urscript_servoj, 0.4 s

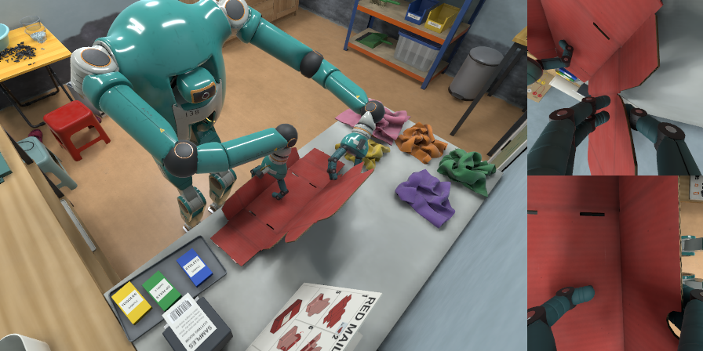R joints 84 17 -76 75 71 -97 -106, 437 4 790, -5 -25 -97, -100 -2 5, 50, tips 0 -33 130, 12 34 134, -12 35 134. L joints 59 44 -31 62 -69 67 45, 609 146 888, 17 -84 -52, 81 41 -41, 14, tips 0 17 146, 12 -14 147, -12 -15 146. Torso joints 463. Base. Camera 823 -436 1633, -41 45 -79, 72 69 2
servoj([1.4652, 0.2885, -1.3199, 1.3144, 1.2418, -1.6986, -1.8465]) # right
rq_move(153) # right
set_thumb([0.000, -0.033, 0.130]) # right
set_index([0.012, 0.034, 0.134]) # right
set_middle([-0.012, 0.035, 0.134]) # right
servoj([1.0235, 0.7639, -0.5492, 1.0789, -1.1977, 1.1771, 0.7909]) # left
rq_move(227) # left
set_thumb([0.000, 0.017, 0.146]) # left
set_index([0.012, -0.014, 0.147]) # left
set_middle([-0.012, -0.015, 0.146]) # left
set_torso([0.463])
set_base([0.000, 0.000, 0.0000])

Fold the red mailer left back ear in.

servoj([1.4600, 0.2751, -1.3277, 1.2766, 1.2417, -1.6893, -1.8700]) # right
rq_move(137) # right
set_thumb([0.000, -0.042, 0.134]) # right
set_middle([-0.012, 0.031, 0.134]) # right
servoj([1.0323, 0.7839, -0.5395, 1.1216, -1.2036, 1.2921, 0.4490]) # left
rq_move(254) # left
set_thumb([0.000, 0.010, 0.143]) # left
set_base([0.000, 0.000, -0.0001])
